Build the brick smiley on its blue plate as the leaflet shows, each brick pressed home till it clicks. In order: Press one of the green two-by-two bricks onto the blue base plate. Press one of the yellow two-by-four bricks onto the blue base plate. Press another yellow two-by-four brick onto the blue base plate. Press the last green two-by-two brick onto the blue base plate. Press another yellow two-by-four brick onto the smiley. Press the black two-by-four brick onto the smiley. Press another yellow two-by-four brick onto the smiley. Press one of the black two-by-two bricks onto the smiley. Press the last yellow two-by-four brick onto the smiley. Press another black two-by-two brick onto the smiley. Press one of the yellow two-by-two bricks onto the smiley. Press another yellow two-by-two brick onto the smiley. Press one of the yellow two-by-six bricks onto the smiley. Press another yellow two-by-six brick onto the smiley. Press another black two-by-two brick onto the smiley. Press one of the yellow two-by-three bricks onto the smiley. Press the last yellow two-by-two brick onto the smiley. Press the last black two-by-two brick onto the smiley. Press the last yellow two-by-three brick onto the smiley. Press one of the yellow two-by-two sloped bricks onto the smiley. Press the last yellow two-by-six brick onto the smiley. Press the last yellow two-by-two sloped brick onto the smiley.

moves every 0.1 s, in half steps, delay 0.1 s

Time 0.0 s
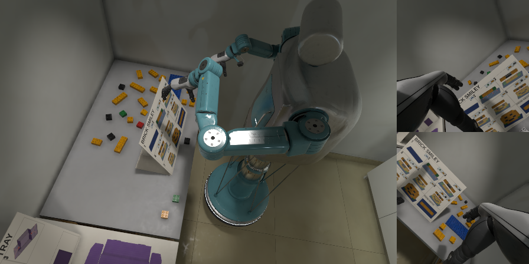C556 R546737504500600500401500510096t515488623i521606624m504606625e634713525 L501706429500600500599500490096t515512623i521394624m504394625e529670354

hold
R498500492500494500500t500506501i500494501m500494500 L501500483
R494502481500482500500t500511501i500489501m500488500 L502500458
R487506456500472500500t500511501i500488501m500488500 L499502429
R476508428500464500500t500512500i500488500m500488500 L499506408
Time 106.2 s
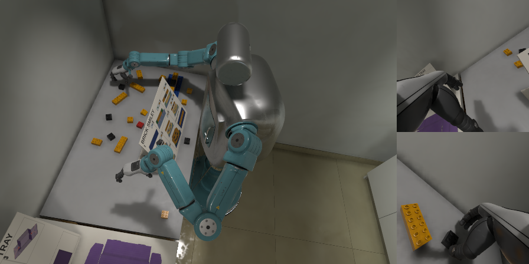C556 R411796528500600500402500522049t515515625i521578626m504578625e507740528 L461747356501600500599499513096t515512623i521394624m504394625e530723305

R500538500500498500500t500504500i500494500m500495500
R500524500t500504500i500494500m500495500
R500512500t500504500i500494500m500495500
Rt500504500i500494500m500495500
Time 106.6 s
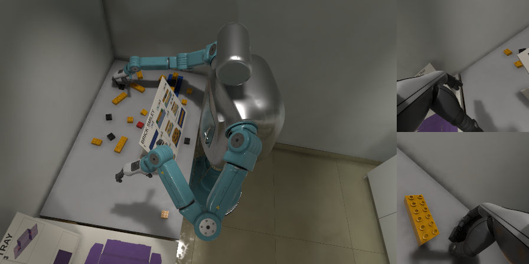C556 R411803528500600500402500521037t515520625i521571626m504572625e506742525 L461747356501600500599499513096t515512623i521394624m504394625e530723305

Rt500505500i500494500m500495500
Rt500505500i500494500m500495500
Rt499500500i500498500m500495500
Rt500503499i500496499m500499500
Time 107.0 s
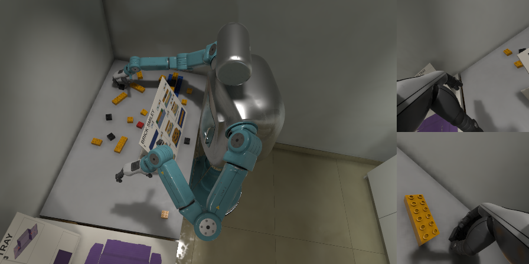C556 R411803528500600500402500521029t515522625i521566626m504567626e506742525 L461747356501600500599499513096t515512623i521394624m504394625e530723305

Rt501510498i500493498m500498499
Rt501517496i499490497m500497498
Rt501518496i499489497m500496498
Rt501518496i499488496m500495498
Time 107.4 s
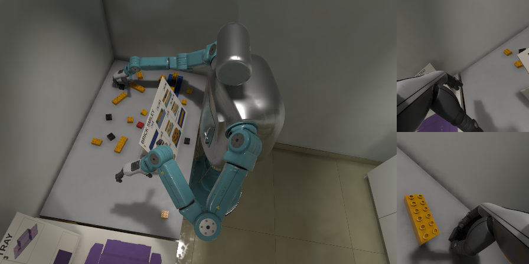C556 R411803528500600500402500521027t515523624i521565626m504566625e506742525 L461747356501600500599499513096t515512623i521394624m504394625e530723305

R500484500
R498458498t502517496
R506438500
R526432504
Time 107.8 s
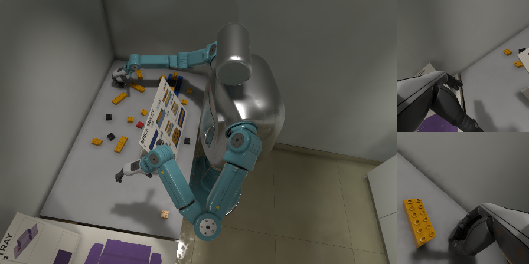C556 R411798528500600500402500521027t515524624i521565626m504566625e507741526 L461747356501600500599499513096t515512623i521394624m504394625e530723305

R553440513500498500500
R575452521
R592466524498498500500
R600476524
